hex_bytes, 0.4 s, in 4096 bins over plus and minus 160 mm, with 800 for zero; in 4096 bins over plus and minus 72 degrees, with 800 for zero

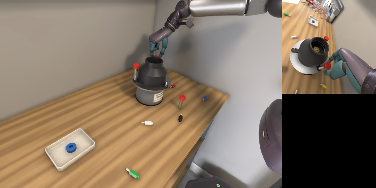R 101 287 726, 1 100 2, -93 2 -37, 11, tips 16 29 124, 16 65 125, 7 45 63, -10 42 56, -22 42 51. Base. Camera 483, 5 58 81, 100 -8 0

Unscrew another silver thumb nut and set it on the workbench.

8098087B17F47FE449FFF800800800800800800800800800800800800800800800800800800
